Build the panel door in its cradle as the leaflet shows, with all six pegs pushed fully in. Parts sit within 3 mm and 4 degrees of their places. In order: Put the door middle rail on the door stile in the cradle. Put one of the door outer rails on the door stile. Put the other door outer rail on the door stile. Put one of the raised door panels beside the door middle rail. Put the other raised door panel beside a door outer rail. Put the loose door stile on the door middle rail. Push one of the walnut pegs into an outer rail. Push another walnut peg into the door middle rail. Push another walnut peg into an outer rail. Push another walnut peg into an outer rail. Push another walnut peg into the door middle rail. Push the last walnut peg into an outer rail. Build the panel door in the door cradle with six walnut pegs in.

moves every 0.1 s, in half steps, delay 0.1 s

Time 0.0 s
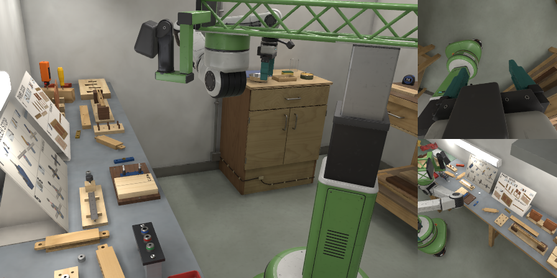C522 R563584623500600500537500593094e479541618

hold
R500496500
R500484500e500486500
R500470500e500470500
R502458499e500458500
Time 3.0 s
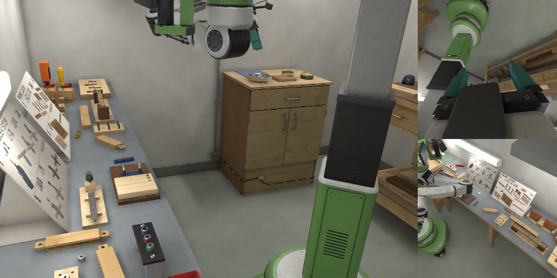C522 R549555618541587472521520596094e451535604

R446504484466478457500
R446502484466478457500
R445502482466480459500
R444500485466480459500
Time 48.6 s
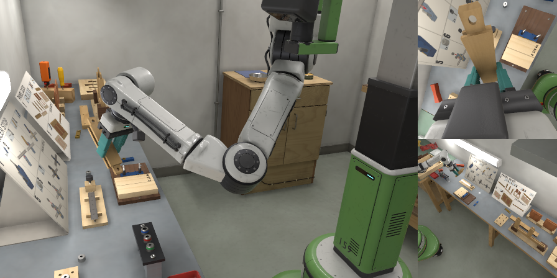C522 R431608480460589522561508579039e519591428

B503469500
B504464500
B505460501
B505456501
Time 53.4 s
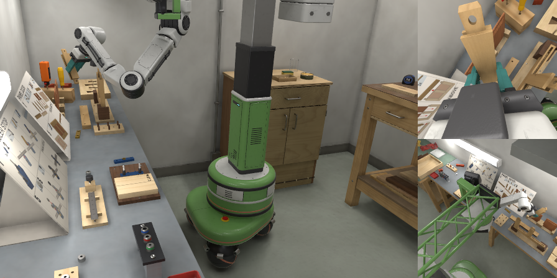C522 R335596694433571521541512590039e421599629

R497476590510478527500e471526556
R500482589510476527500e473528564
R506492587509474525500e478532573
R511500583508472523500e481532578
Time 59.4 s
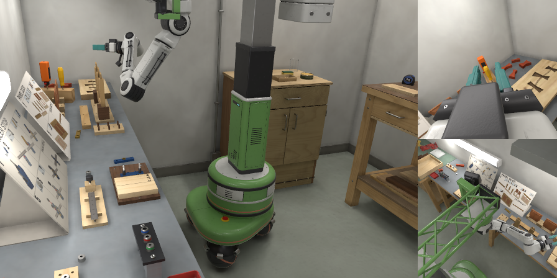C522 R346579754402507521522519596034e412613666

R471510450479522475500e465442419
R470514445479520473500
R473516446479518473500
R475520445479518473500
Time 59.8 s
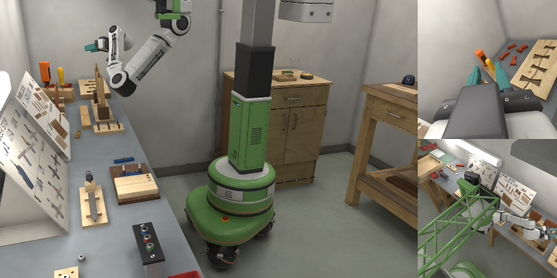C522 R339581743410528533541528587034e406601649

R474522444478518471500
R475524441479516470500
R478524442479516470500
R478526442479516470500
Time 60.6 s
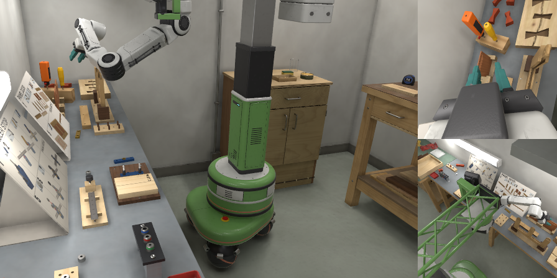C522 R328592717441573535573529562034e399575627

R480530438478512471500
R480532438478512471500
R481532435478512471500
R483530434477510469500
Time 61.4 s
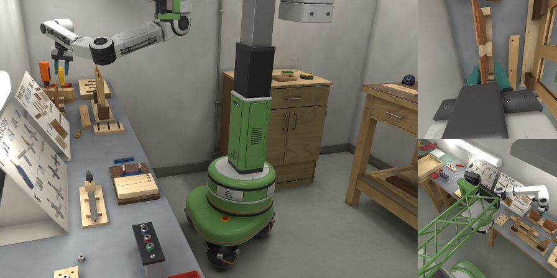C522 R319605689483598513591510541034e390561630

R484536445480508476500
R490538460486506483500
R495534478493504490500
R497520490495502496500
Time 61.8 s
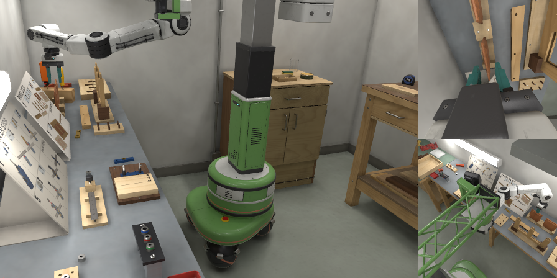C522 R317612680498600502594501535034e387558634

hold
hold
hold
R500516500
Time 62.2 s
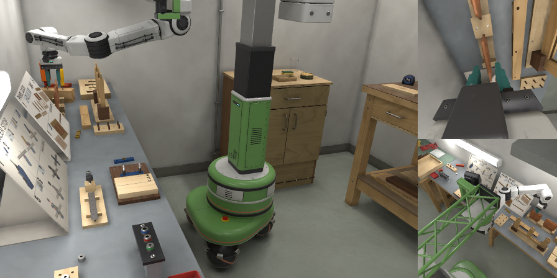C522 R316615679501600500594499534034e386559635

R500536500
R501554502
R501562502
R500564500
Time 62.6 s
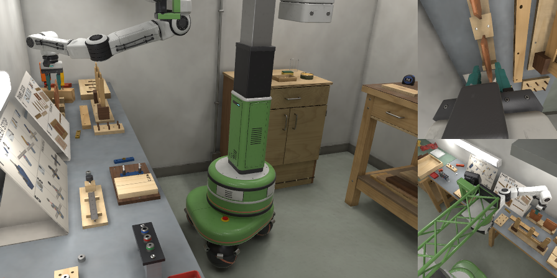C522 R316621679500600500594499534034e387562636

R500560500e504520507
R500546500e503516505
R500532500e503514505
R501516502
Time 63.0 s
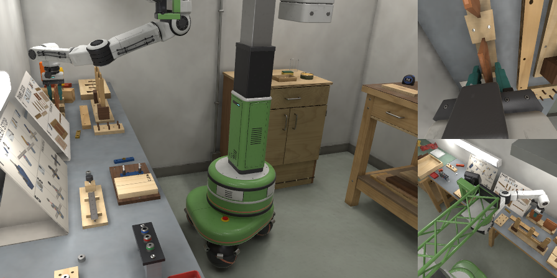C522 R316635679501600500594499534034e388568638

R500504500
hold
R500500500498500501466
hold
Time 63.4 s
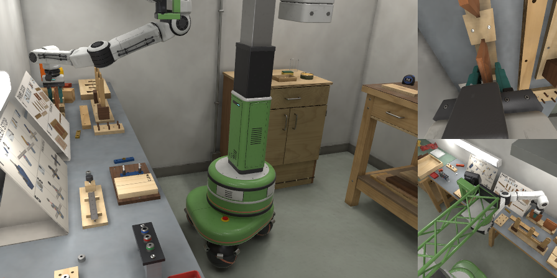C522 R316636679500600500594500535034e388568638

hold
hold
hold
hold
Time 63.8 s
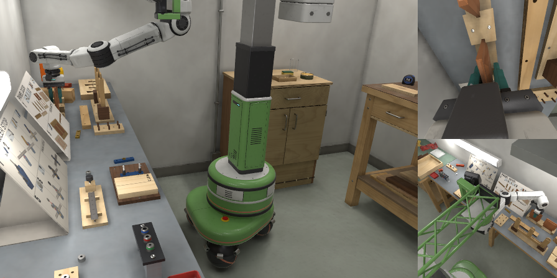C522 R316636679500600500594500535024e388568638

hold
hold
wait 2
R500478500
R500452500
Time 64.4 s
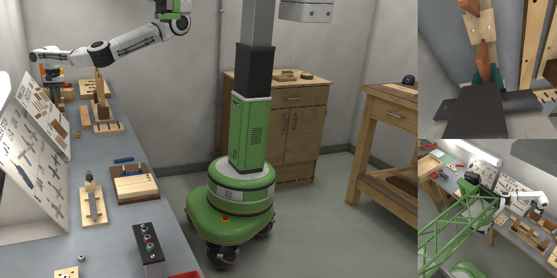C522 R316636679500600499594500535018e388568638

R500424500
R503406501
R512394501e499452478
R527394504502500499500e504450470
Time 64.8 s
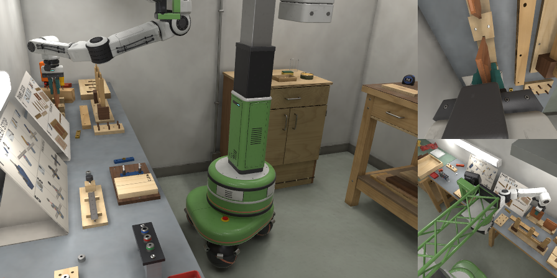C522 R316619679500600500594500535018e387560634

R554410507
R580428514
R595440519e531486456
R597444525e526464459
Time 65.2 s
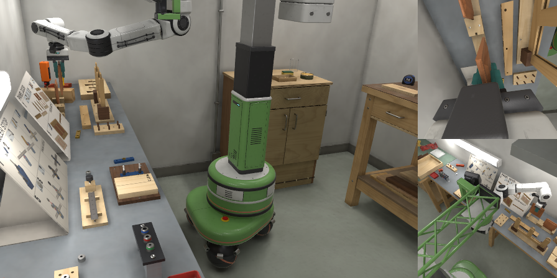C522 R329601681499600500594501535018e392554625

R593442529e519444464
R589438534e514432472
R586432537e508420482
R584430538e505428488
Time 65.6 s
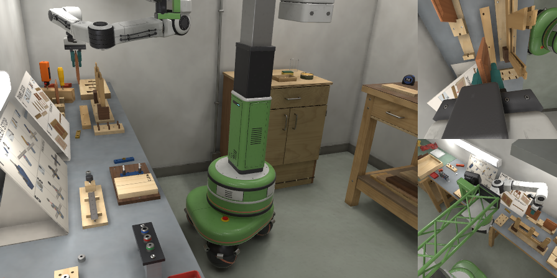C522 R348589687499600500594501534018e395540619

R580436539
R572446536e502450499
R552472529e503446501
R536496519
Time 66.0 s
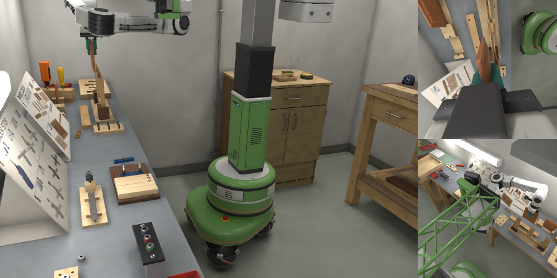C522 R364576694499600500594501534018e396529619

R517506511
R505502504500500500500
hold
hold
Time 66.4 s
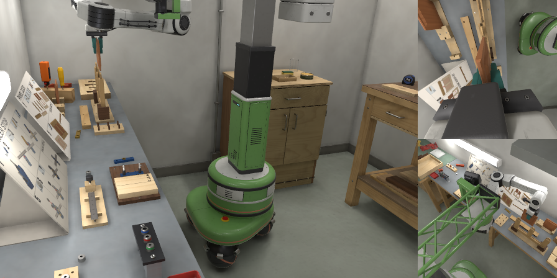C522 R367577696500600500594500535018e396528619

hold
R500512500
R500526500
R500534500
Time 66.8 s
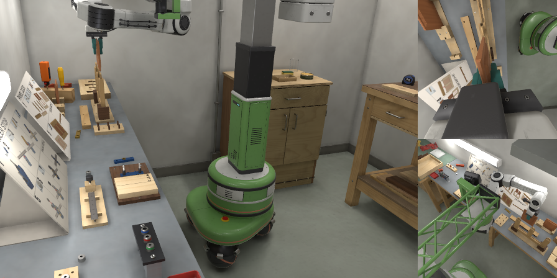C522 R367580696500600500594500534018e395530619

R500532500
R500534500
R500536500e500516500
R500546500e500518500
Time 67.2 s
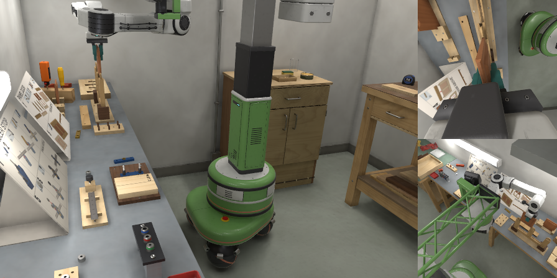C522 R367587696500600500594500534018e395534618

R500558500
R500574500
R500580500
R500584500
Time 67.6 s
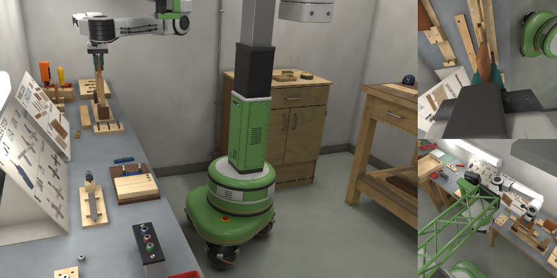C522 R367602696500600500594500534018e396543618

R500580500e504542503
R500566500e502530504
R501548502
R501534502
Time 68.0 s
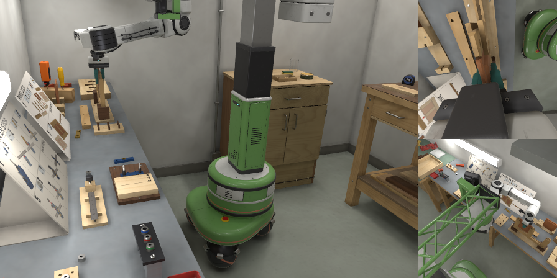C522 R367616696500600500594500534018e396549619

R500524500
R500512500
hold
hold
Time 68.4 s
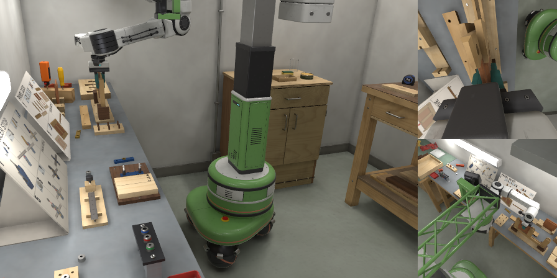C522 R367620696500600500594500534018e397553619

R502502499500500500516
hold
hold
hold
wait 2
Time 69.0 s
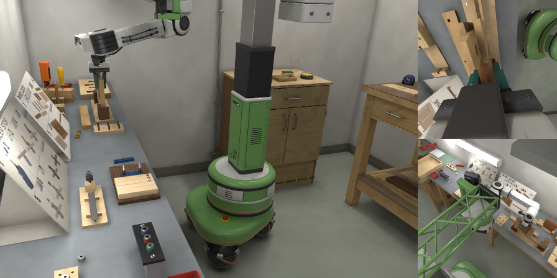C522 R367621696500600500594500534034e397553619

hold
hold
R500480500
R500458500
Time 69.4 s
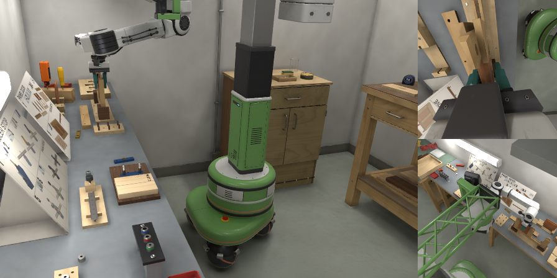C522 R367620696500600500594500534034e397552619

R500432500
R498414501e493448499
R492404502e491438500
R479408502
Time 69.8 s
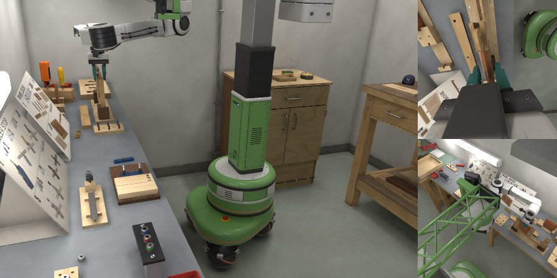C522 R367605696500600500594501535034e395542619

R447444511
R416484521
R401514526
R399522527
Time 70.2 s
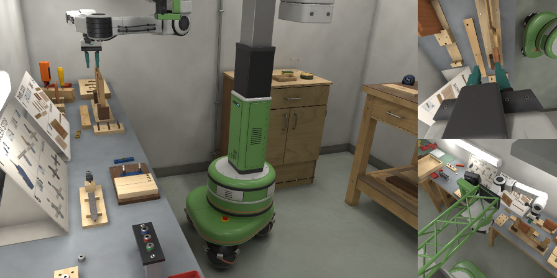C522 R354596699500600500594500534034e389539626

R398526530e456506562
R399528532
R399528532
R401530531
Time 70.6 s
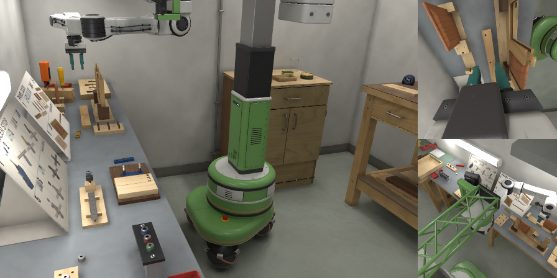C522 R335600705501600500594499534034e382540637

R401532531
R403532532e467510591
R411536528e473510592
R422538524
